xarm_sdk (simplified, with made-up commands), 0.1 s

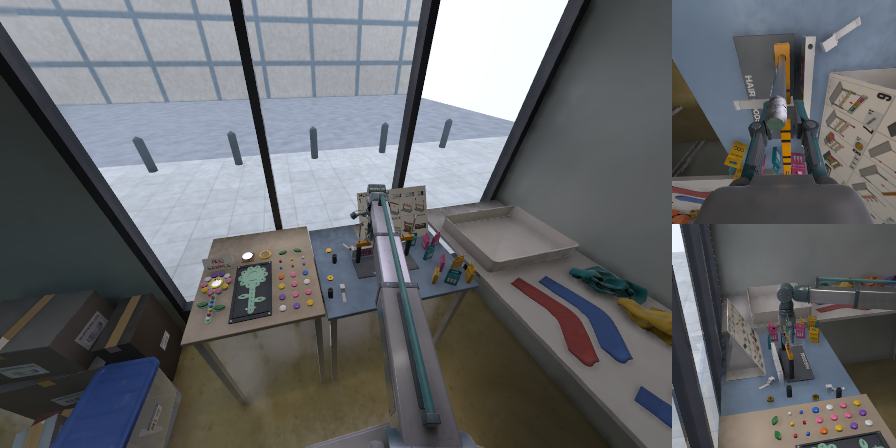R 815 -194 143, 0 0 -100, 100 -2 0, 24. Base. Camera 40 151 823, 78 -17 -60, -22 -98 0
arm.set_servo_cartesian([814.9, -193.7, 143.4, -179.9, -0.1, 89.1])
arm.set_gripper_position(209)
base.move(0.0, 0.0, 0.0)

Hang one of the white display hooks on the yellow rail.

arm.set_servo_cartesian([815.1, -192.7, 137.4, -179.9, -0.1, 89.1])
arm.set_gripper_position(10)
base.move(-0.2, 0.0, 0.0)
